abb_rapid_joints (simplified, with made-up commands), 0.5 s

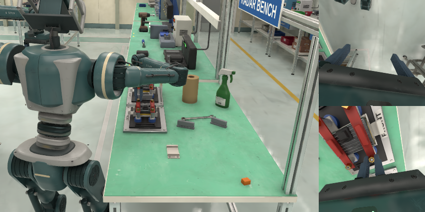R joints 78 44 -83 98 -99 90 -133, 477 -201 946, 1 0 -100, -11 99 0, 14. L joints -15 127 37 123 -51 84 -132, 328 256 1162, 0 0 -100, 0 100 0, 110. Torso joints 429. Base. Camera -1142 -662 1619, 90 19 -39, 22 -97 3
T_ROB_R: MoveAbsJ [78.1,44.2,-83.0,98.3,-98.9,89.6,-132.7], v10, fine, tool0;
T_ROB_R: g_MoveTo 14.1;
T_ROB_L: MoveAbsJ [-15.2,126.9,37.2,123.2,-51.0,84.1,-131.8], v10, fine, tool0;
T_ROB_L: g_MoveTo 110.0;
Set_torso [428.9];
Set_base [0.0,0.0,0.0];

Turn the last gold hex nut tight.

T_ROB_R: MoveAbsJ [76.9,44.0,-81.4,98.3,-99.7,90.6,-101.9], v20, fine, tool0;
T_ROB_R: g_MoveTo 0.3;
Set_base [0.1,0.1,0.0];
